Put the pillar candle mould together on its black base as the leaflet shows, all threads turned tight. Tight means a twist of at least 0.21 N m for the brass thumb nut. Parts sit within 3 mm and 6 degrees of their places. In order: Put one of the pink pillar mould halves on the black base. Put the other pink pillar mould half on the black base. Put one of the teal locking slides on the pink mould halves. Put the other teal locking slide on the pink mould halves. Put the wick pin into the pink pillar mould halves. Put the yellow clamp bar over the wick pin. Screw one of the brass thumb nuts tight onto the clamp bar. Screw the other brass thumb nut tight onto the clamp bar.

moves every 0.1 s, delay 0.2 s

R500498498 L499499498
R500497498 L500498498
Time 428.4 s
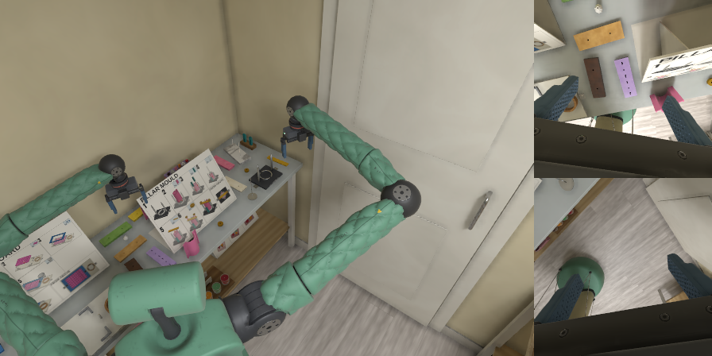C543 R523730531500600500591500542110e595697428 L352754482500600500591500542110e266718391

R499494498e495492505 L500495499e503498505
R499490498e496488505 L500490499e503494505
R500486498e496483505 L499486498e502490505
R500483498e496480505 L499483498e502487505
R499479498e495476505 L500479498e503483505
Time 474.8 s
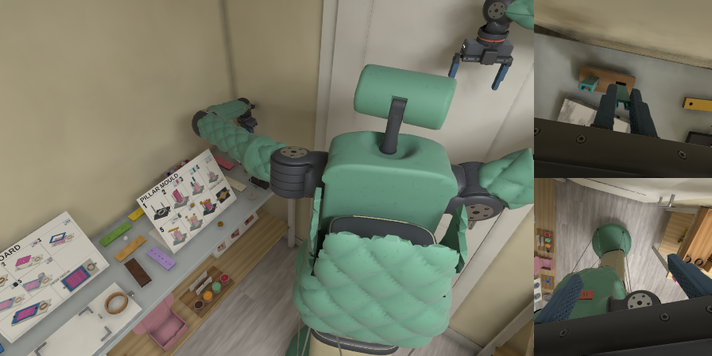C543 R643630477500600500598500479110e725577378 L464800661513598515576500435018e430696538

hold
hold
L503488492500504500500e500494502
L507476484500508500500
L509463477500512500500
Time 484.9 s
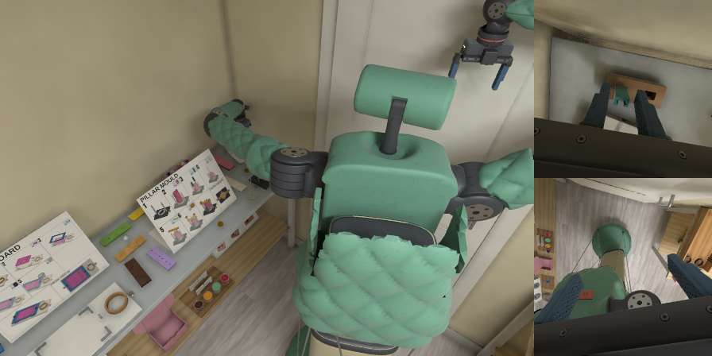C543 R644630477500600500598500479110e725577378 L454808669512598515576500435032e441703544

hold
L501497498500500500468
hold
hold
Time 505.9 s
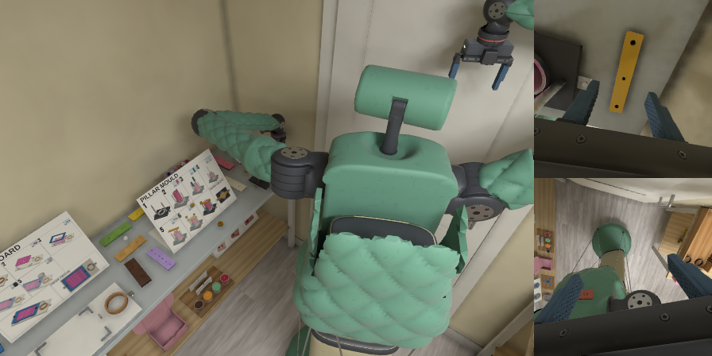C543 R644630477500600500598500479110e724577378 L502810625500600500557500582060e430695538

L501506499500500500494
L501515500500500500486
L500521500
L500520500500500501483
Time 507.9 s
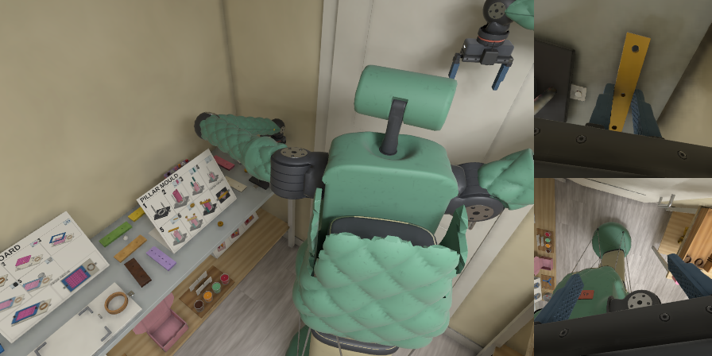C543 R644630477500600500598500479110e724577378 L502816625500600500557500582024e432699539

hold
hold
hold
L498487495500495500500e499495500
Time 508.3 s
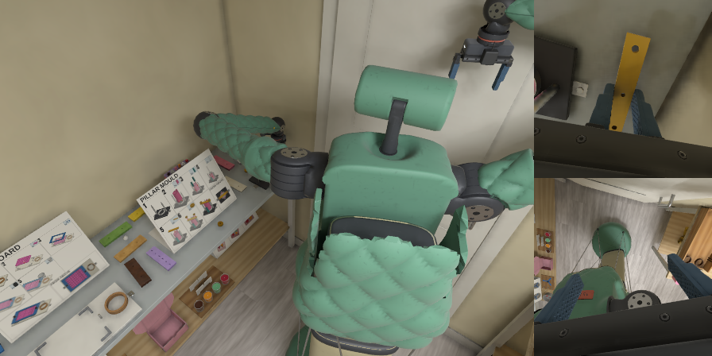C543 R644630477500600500598500479110e724577379 L502815625500600500557500582024e432698539

L496475490500489500500e492487497
L493462486500482500500
L492455482500478500500
L491451480500476500500
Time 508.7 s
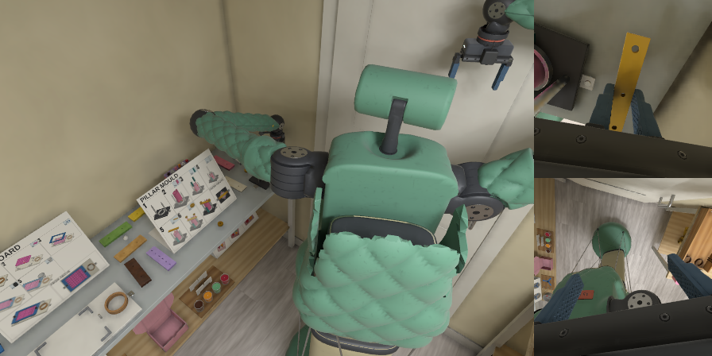C543 R644631477500600500598500479110e724577378 L500806621500600500544500590024e426693536

L490451479500474500500
L489456478499471500500
L489465476499470500500
L489477475500469500500e483490483
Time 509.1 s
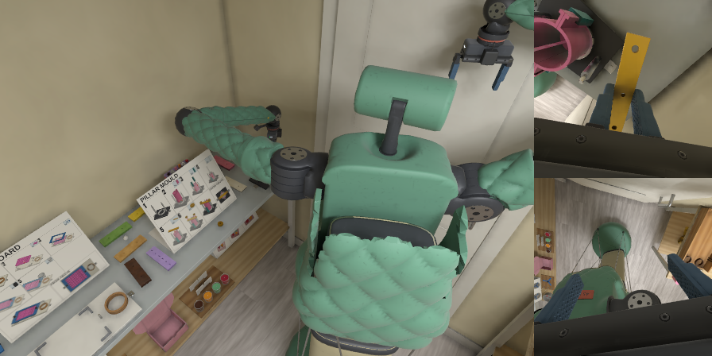C543 R643630477500600500598500479110e724577379 L496787613500600500506500600024e415685527

L488487474500467500500e485493484
L487492474500467500500
L488494475500468500500
L489496475500469500500
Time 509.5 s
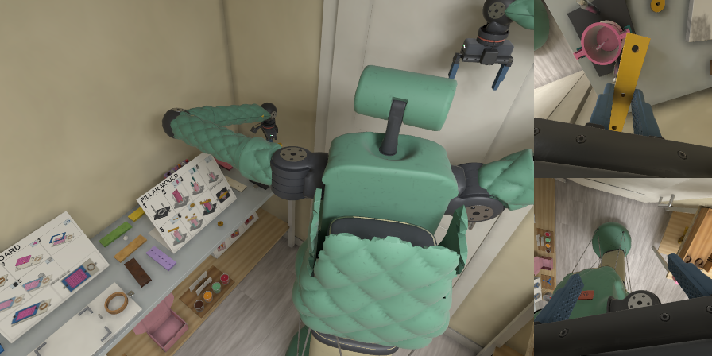C543 R643630477500600500598500479110e724577379 L490780602500600501459499591024e407682518

L489500477500471500500
L492504482500477500500
L496507488500486500500
L498505494500493500500
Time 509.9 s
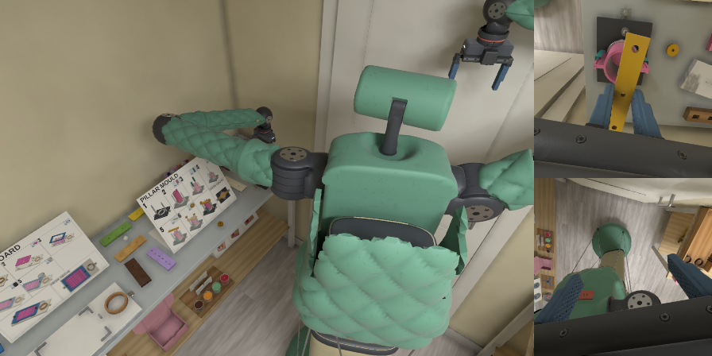C543 R643630477500600500598500479110e724577379 L486781593500600501426499567024e401682510

hold
hold
hold
L501501498
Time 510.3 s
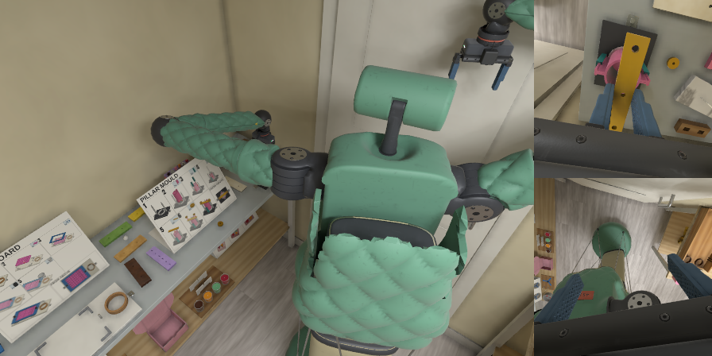C543 R644630477500600500598500479110e724577379 L485783592500600501422500562024e400682509

L501505498
L501507499
L501506499e504500506
L501506499
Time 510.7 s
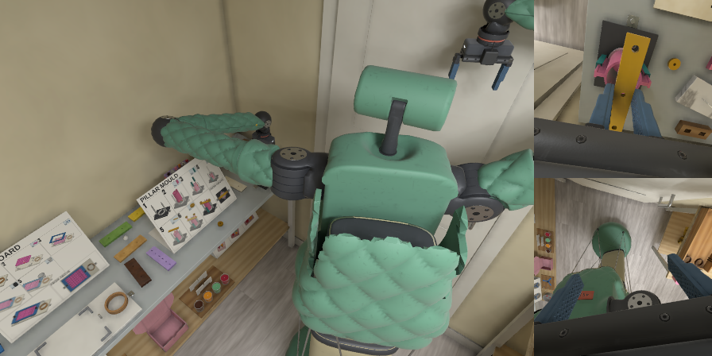C543 R643630477500600500598500479110e724577379 L485785592500600501422500562024e401683510

L500507499
L500507498
L501506498
L501505499500500500500
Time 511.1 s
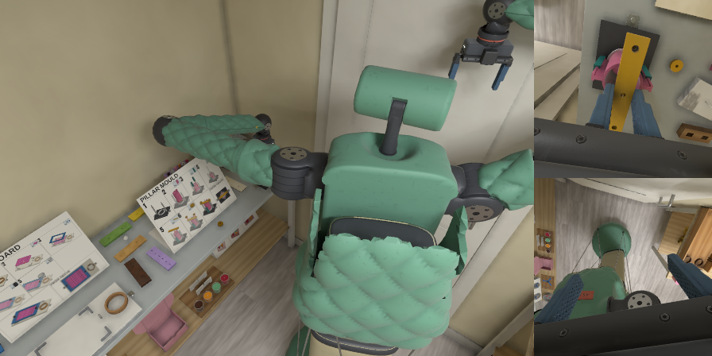C543 R644630477500600500598500479110e724577379 L485789592500600500422500562024e402684510

L501505499
hold
L501500498
hold
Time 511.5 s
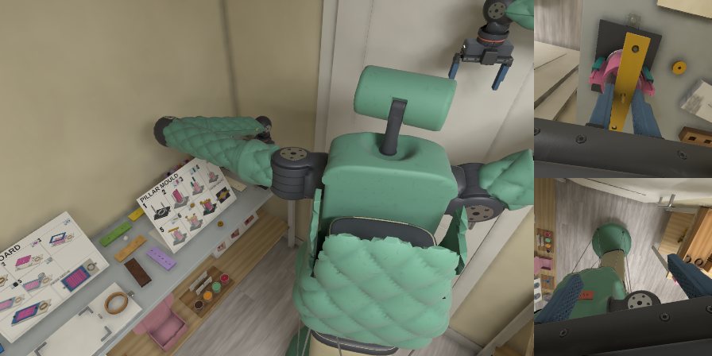C543 R643630477500600500598500479110e724577379 L485791592500600500422500562024e402685511

hold
L500500499
L500503500
L501506500
L501506499
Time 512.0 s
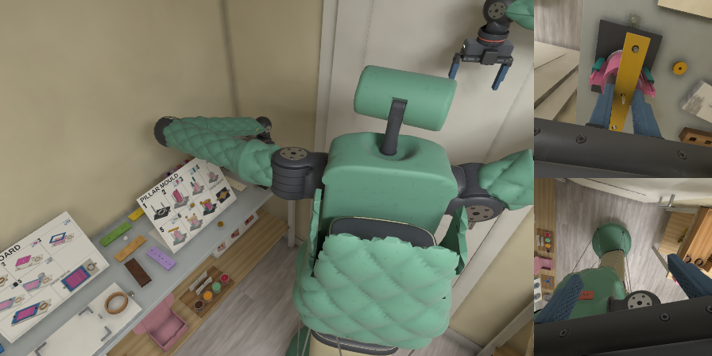C543 R643630477500600500598500479110e724577379 L485792592500600500422500562024e402685511

hold
hold
hold
L501499499500500500514
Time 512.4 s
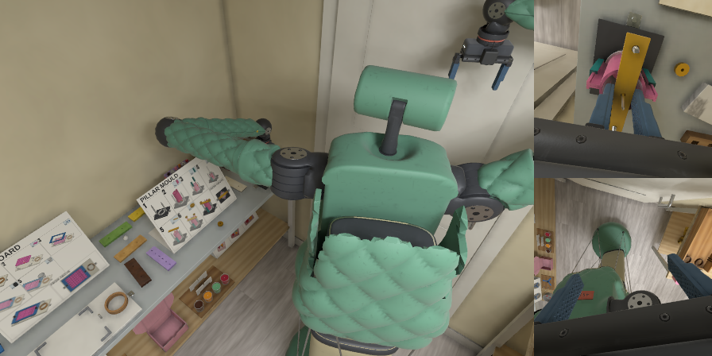C543 R643630477500600500598500479110e724577379 L485795592500600500422500562024e403686512

hold
hold
hold
L500492499500499500500
L499480499500498500500
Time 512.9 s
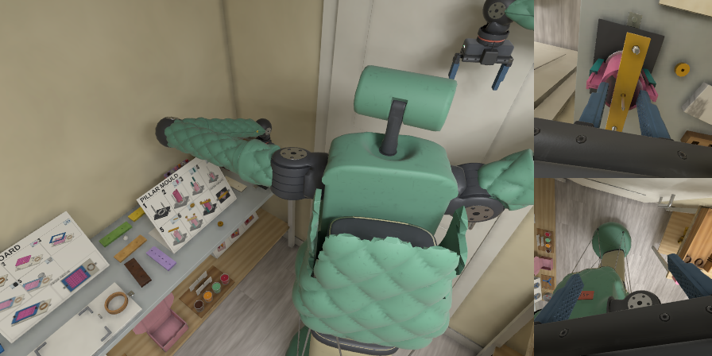C543 R643630477500600500598500479110e724577379 L485795592500600500422500562038e403686512

L496469501500491500500
L491465503500479500500
L487469505500471500500e496491495
L485478507500468500500e498492498
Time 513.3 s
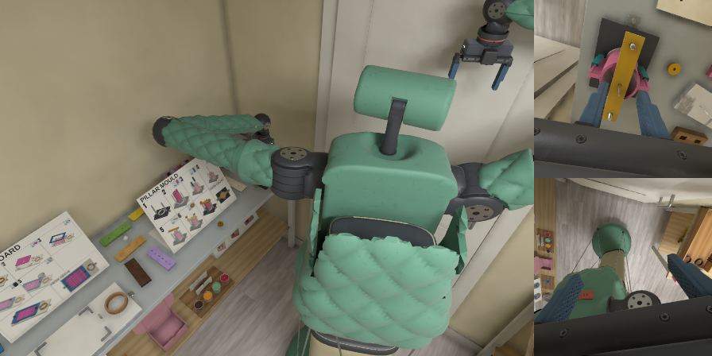C543 R643630477500600500598500479110e724577379 L483784593500600500413500549038e400683509

L484488508500467500500
L484498507500467501500
L484505508500465501500
L485512507500466500500
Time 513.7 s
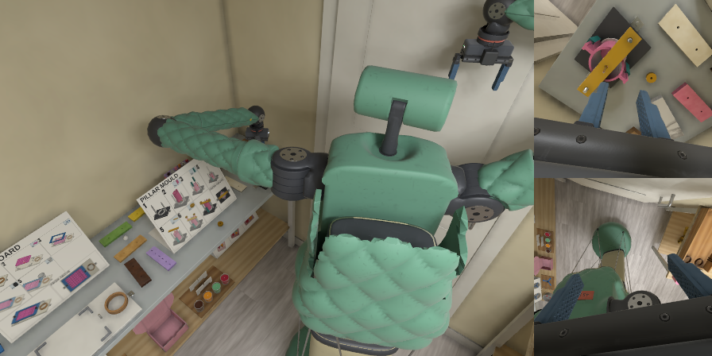C543 R643630477500600500598500479110e724577379 L476779596500600500400500502038e398681506

L484519507500466500505
L483524506501467500500
L484528507501467500511e506508508
L484531507500466500500e508510510
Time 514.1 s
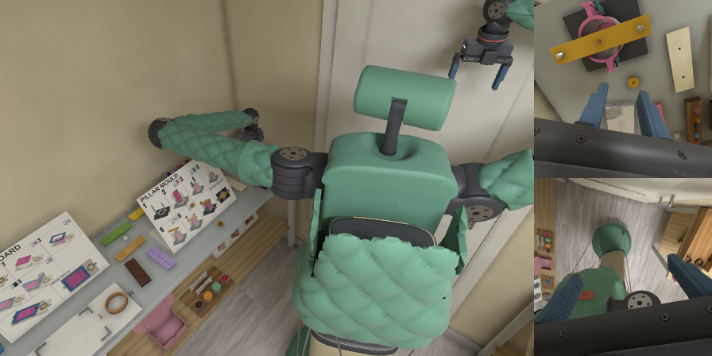C543 R643630477500600500598500479110e724577379 L468787600500600500412500453043e399684506

L485534507500466500508e509512511
L485535507501468501500e509514510
L487530506501473501503e509513510
L490523503500479500500e508510509
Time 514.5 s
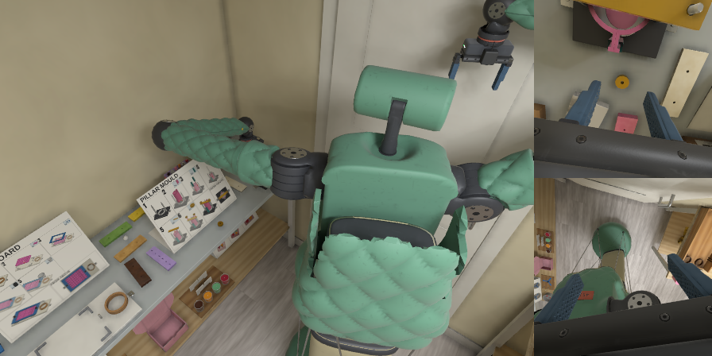C543 R643630477500600500598500479110e724577379 L462802604500600500445500416057e401688509

L495512502500487500500
L498504500
L500499499501499500500
hold
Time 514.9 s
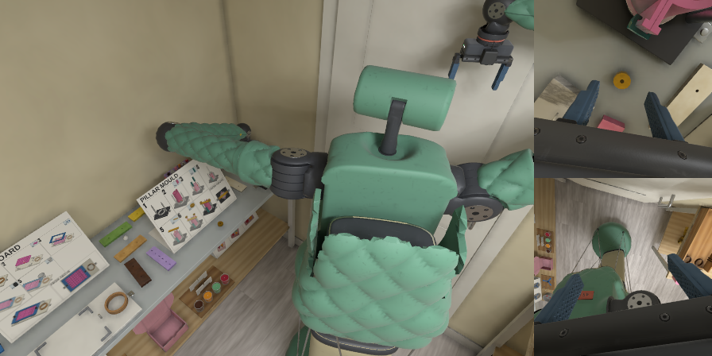C543 R643630477500600500598500479110e725578379 L458810605500600500464500407060e403690511

hold
L501506499500499500495
L500515500500498500489
L500520500500498501500
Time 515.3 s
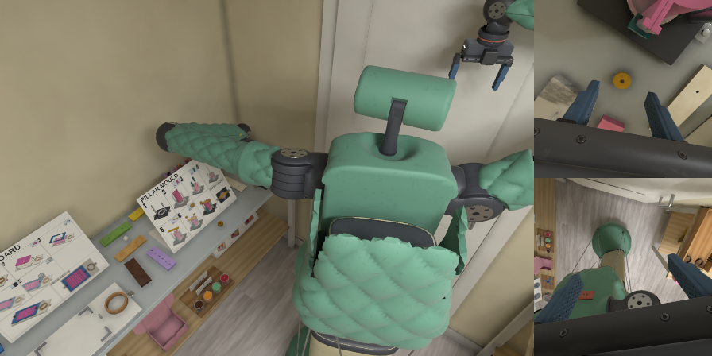C543 R644630477500600500598500479110e724577379 L458811605500600500465500406055e403691511

L500521500500498501495
L501518499
L500513499
L500506498
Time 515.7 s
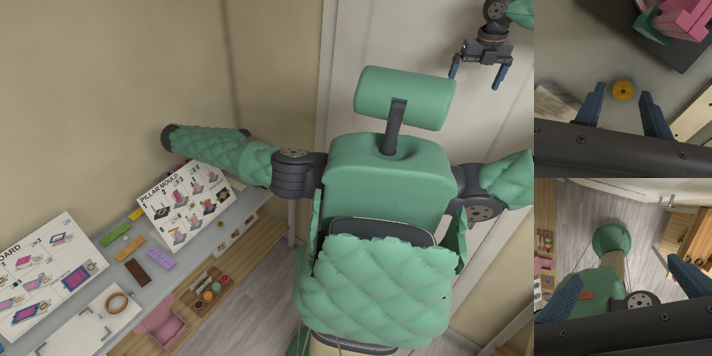C543 R643630477500600500598500479110e724577379 L458820606500600500468500405044e406695514

hold
hold
L501498499500500500460
L501498499500500500460
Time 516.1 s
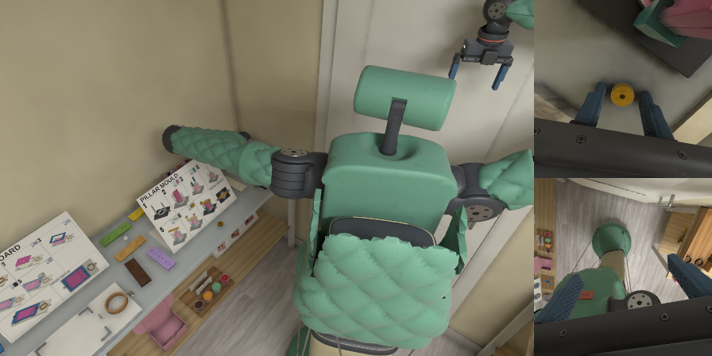C543 R643630477500600500598500479110e724578379 L458822605499600500468500405044e406696514

L501498499500500500460
L501498499500500500473
L501497499
L501490499
L501483499
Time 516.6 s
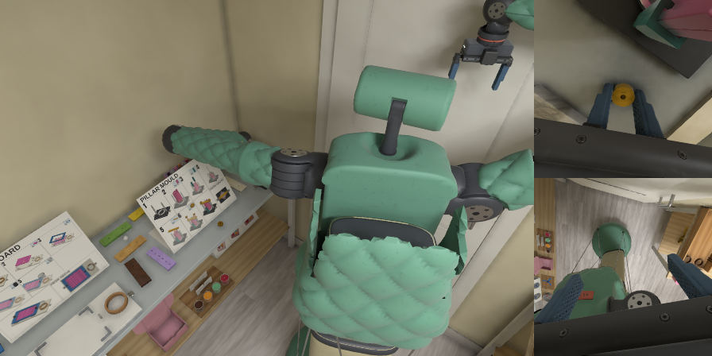C543 R643630477500600500598500479110e724577379 L458822605500600500468500405027e406696514

L501480499
L500482498
L500489499
L501495499
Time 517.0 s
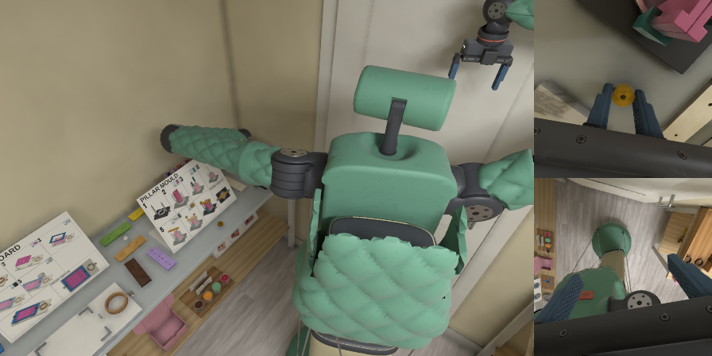C543 R643630477500600500598500479110e724578379 L458816605500600500467500405027e404693512

hold
hold
L504489495501497500500
L507478490501494500500
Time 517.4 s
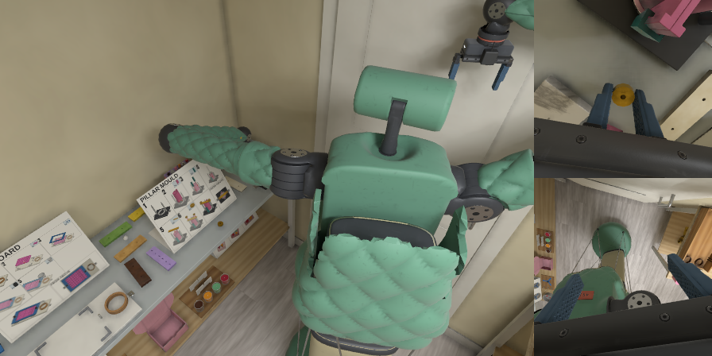C543 R643630477500600500598500479110e724577379 L458815605500600500468500405027e404693512

L511467484500492500500e492486492
L514460480500490500500
L516456478500488500500
L516457477499487499500
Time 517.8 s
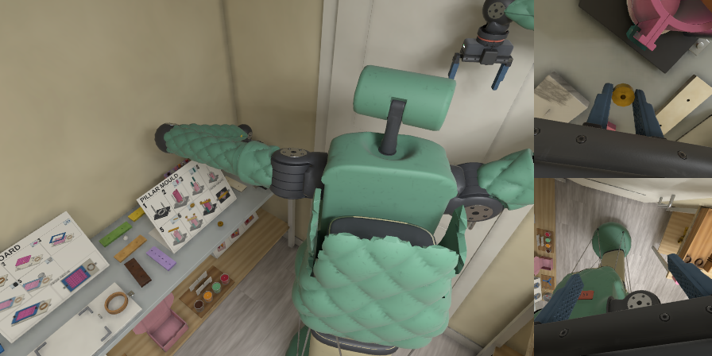C543 R643630477500600500598500479110e725578379 L462805601500600501477501403027e400688507

L519460475499486499500
L520467473499485500500
L520479473500484500500
L520491474500485500500
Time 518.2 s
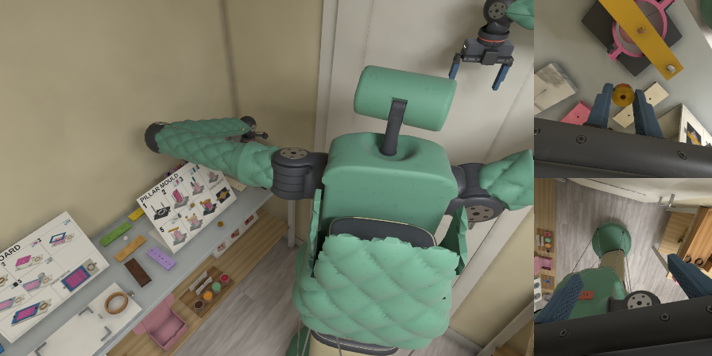C543 R644630477500600500598500479110e724577379 L469788591500600501496501400027e395683500

L515503479499489500500
L509509487500493499500
L504507494
L501502497
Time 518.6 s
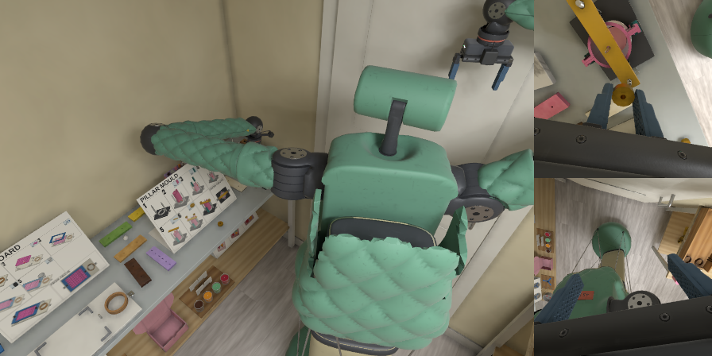C543 R644630477500600500598500479110e724577379 L476787581500600501517500401027e394683498

hold
L501498499
hold
hold
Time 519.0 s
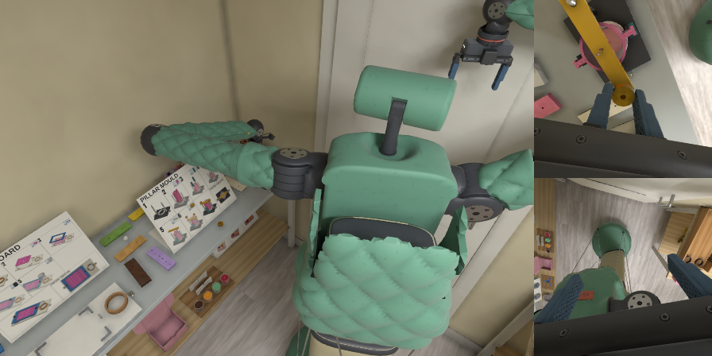C543 R643630477500600500598500479110e724577379 L476788581501600501517501401027e394684498

L501499499
L501501499500502501500
L501501499500511501500e504500507
L501501499500521500500
L501500499500525500500
